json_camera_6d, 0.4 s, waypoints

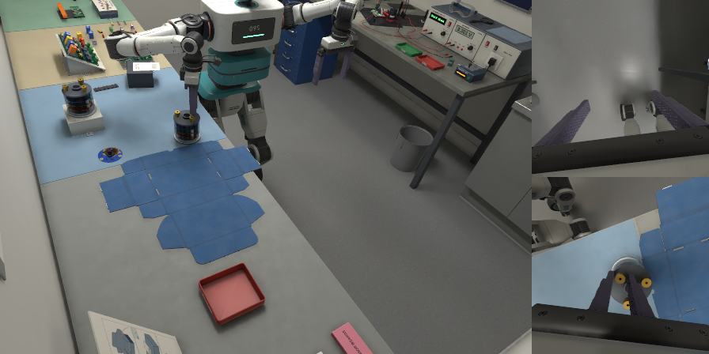R -275 -262 1456, -12 72 68, 4 69 -72, 28. L 250 -390 1512, -12 73 68, -85 28 -44, 128. Base. Camera 948, 11 -73 -68
{"right": {"position": [-0.275, -0.262, 1.456], "rotation": [0.992, 0.058, 0.109, 0.040, 0.690, -0.723], "gripper": 0.028}, "left": {"position": [0.250, -0.390, 1.512], "rotation": [0.511, 0.629, -0.586, -0.852, 0.279, -0.443], "gripper": 0.128}, "base": [0.000, 0.000, 0.000]}

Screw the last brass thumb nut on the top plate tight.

{"right": {"position": [-0.275, -0.262, 1.456], "rotation": [0.899, -0.213, 0.383, 0.422, 0.657, -0.624], "gripper": 0.028}, "left": {"position": [0.250, -0.390, 1.512], "rotation": [0.511, 0.629, -0.586, -0.852, 0.279, -0.443], "gripper": 0.128}, "base": [0.000, 0.000, 0.000]}
